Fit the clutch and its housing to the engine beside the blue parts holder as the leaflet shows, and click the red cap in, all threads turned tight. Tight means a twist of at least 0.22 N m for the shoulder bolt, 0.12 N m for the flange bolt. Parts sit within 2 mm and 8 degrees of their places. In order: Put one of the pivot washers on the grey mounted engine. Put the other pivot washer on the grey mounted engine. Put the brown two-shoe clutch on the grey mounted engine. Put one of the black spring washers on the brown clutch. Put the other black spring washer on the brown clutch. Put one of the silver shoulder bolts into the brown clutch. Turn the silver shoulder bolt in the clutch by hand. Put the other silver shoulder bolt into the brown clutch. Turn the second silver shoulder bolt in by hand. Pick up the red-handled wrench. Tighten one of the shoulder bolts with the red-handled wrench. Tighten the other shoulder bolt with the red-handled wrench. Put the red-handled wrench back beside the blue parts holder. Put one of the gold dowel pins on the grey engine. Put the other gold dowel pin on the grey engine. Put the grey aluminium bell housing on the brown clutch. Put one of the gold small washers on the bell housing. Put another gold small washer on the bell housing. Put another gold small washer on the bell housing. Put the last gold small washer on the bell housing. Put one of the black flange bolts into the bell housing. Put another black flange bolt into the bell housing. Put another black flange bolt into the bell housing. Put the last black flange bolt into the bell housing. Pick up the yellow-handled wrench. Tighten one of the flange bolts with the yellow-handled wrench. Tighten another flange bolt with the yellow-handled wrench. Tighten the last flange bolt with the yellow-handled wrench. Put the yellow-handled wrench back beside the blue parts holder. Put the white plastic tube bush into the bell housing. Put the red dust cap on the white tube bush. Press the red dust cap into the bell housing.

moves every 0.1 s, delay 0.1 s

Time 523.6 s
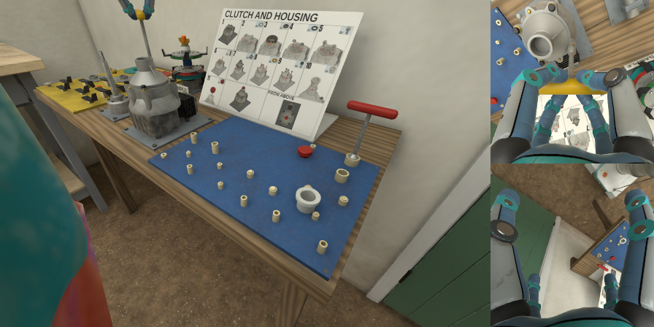C537 R600452233500600499432500573126t500427623i572500623m500572623r428500623e606425166 L442511393500600500403500524019t500515622i516500622m500483622r484500622e402453331 E547537

L499499500501454499500t498483490i483507491m492521488r524506485
L500498500501467500500t498483490i483507491m492521488r524506485
L500498499500482500500t498483490i483507491m492521488r524506485
Lt498483490i483507491m492521488r524506485
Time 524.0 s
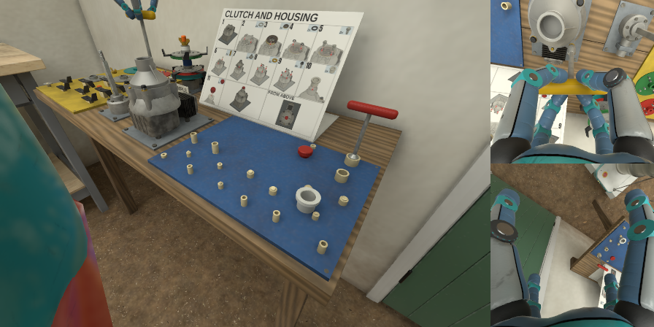C537 R600452233500600499432500573126t500427623i572500623m500572623r428500623e606425166 L442511393500600500406500465019t500515622i516500622m500483622r484500622e402453331 E547537

L499499499500499500500t498483490i483507491m492521488r524506485
Lt498483490i483507491m492521488r524506485
L499498500t498483490i483507491m492521488r524506485
Lt498483490i483507491m492521488r524506485
L500499500t498483490i483507491m492521488r524506485
L499500500t498483490i483507491m492521488r524506485
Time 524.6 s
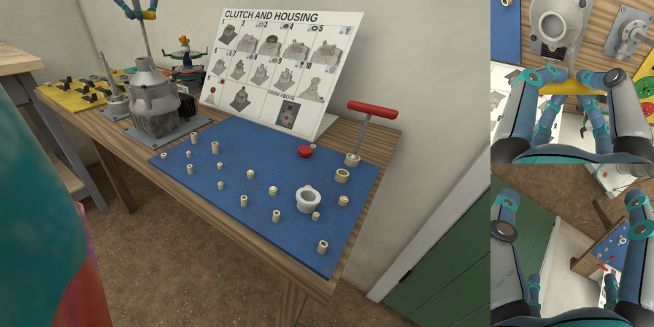C537 R600452233500600499432500573126t500427623i572500623m500572623r428500623e606425166 L442511393500600500407500463019t500515622i516500622m500483622r484500622e402453331 E547537

L499502500t498483490i483507491m492521488r524506485
L499503499t498483490i483507491m492521488r524506485
L500503499t498483490i483507491m492521488r524506485
Lt498483490i483507491m492521488r524506485
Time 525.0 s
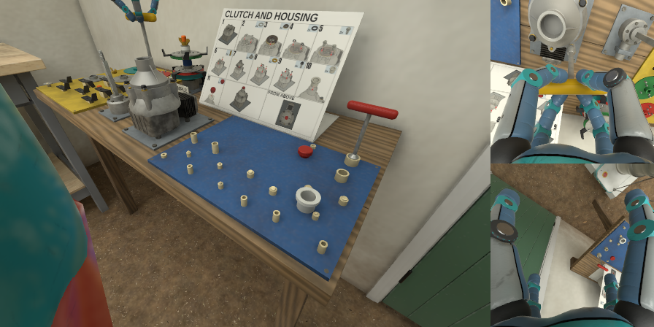C537 R600452233500600499432500573126t500427623i572500623m500572623r428500623e606425166 L442512393500600500407500463019t500515622i516500622m500483622r484500622e402453331 E547537

Lt498483490i483507491m492521488r524506485
Lt498483490i483507491m492521488r524506485
Lt498483490i483507491m492521488r524506485
L499500500500502500500t498483490i483507491m492521488r524506485
L499500500500511500500t498483490i483507491m492521488r524506485
L500499500500523500500t498483490i483507492m492521488r524506485
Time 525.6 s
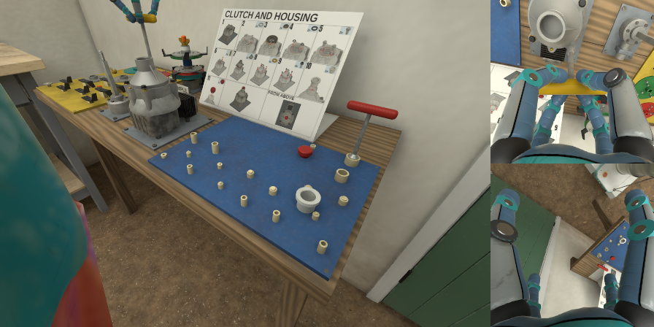C537 R600452233500600499432500573126t500427623i572500623m500572623r428500623e606425166 L442513393500600500406500466019t500515622i516500622m500483622r484500622e402453332 E547537

L500499499499537500500t498483490i483507492m492521488r524506485
L500499499499548501500t498483490i483507491m492521488r524506485
L500499500500553501500t498483490i483507491m492521488r524506485
L500499500500555500500t498483490i483507491m492521488r524506485
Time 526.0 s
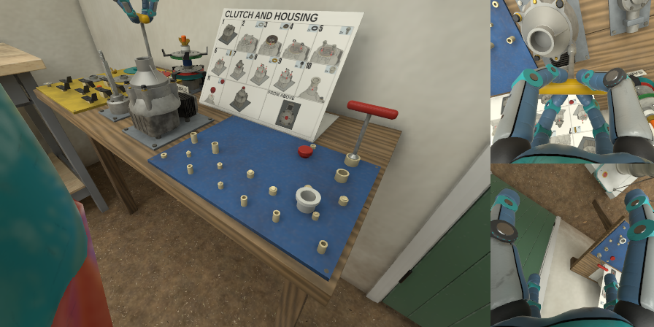C537 R600452233500600499432500573126t500427623i572500623m500572623r428500623e606425166 L442513393500600500403500523019t500515622i516500622m500483622r484500622e402453332 E547537

L500499499499555500500t498483490i483507491m492521488r524506485
L500499499499555500500t498483490i483507491m492521488r524506485
L500500500500556501500t498483490i483507491m492521488r524506485
L500500500500556501500t498483490i483507491m492521488r524506485
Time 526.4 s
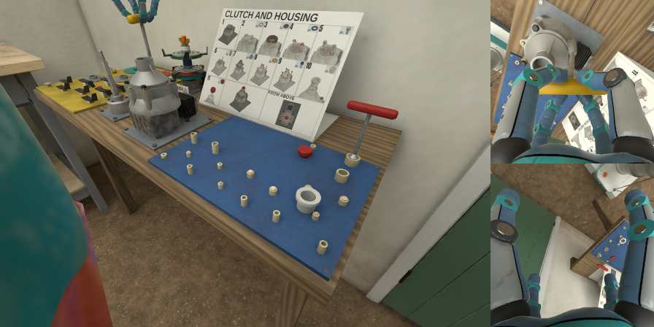C537 R600452233500600499432500573126t500427623i572500623m500572623r428500623e606425166 L442513393500600500450500587019t500515622i516500622m500483622r484500622e403454332 E547537

L500499499499555500500t498483490i483507491m492521488r524506485
L499499499499555500500t498483490i483507491m492521488r524506485
L499500500500556500500t498483490i483507491m492521488r524506485
L500500500500556500500t498483490i483507491m492521488r524506485
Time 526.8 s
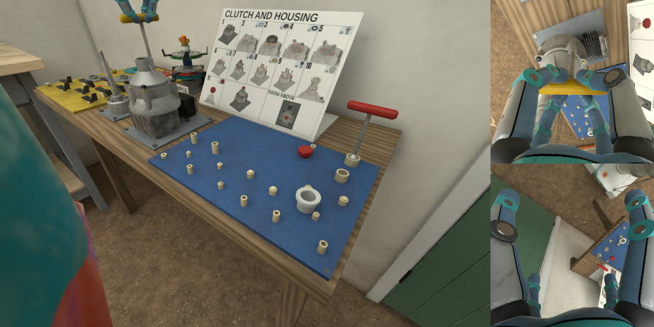C537 R600452233500600499432500573126t500427623i572500623m500572623r428500623e606425166 L442513393500600500529500596019t500515622i516500622m500483622r484500622e402454332 E547537

L500499499499555501500t498483490i483507491m492521488r524506485
L499499499499555501500t498483490i483507491m492521488r524506485
L499500500499556500500t498483490i483507491m492521488r524506485
L499499500500556500500t498483490i483507491m492521488r524506485
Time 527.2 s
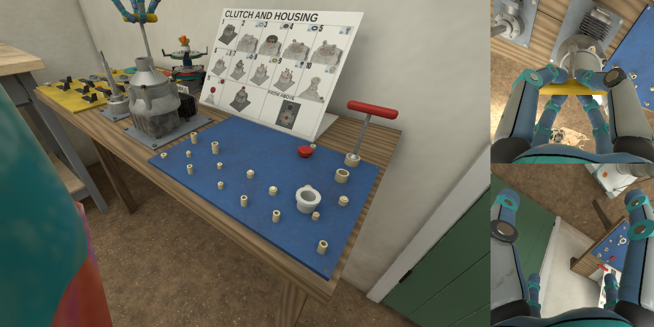C537 R600452233500600499432500573126t500427623i572500623m500572623r428500623e606425166 L443513393500600500590500544019t500515622i516500622m500483622r484500622e402454332 E547537

L500499499500555500500t498483490i483507491m492521488r524506485
L499500499499555501500t498483490i483507491m492521488r524506485
L499499500499555501500t498483490i483507491m492521488r524506485e501498500
L500499500500556500500t498483490i483507491m492521488r524506485
